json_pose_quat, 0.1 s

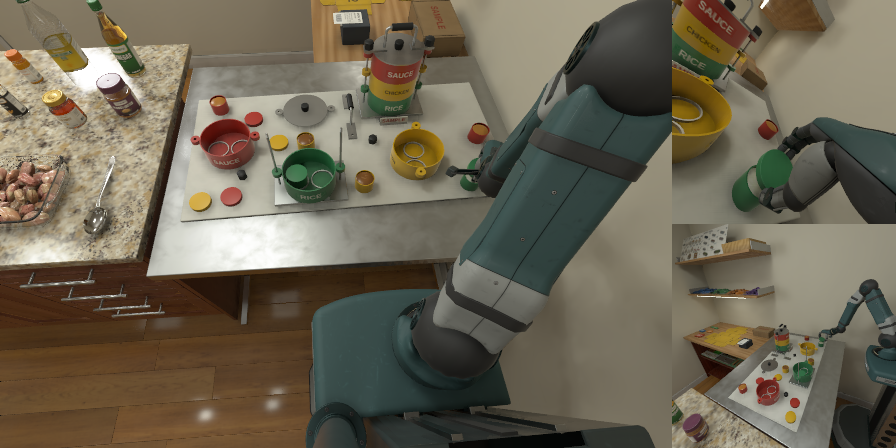R 492 -254 101, 25 -15 -96, 81 -51 29, 54, tips 16 12 125, 24 81 125, 6 81 125. Base. Head -4 62. Camera 4 168 764, 46 -3 -88, -7 -100 0
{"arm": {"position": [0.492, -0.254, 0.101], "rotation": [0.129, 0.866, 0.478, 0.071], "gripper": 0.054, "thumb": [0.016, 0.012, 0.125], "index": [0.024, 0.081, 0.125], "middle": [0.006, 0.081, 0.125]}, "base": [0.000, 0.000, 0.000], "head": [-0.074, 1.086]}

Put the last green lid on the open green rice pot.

{"arm": {"position": [0.492, -0.254, 0.096], "gripper": 0.039, "thumb": [0.016, 0.024, 0.123], "index": [0.023, 0.075, 0.125], "middle": [0.006, 0.075, 0.124]}}
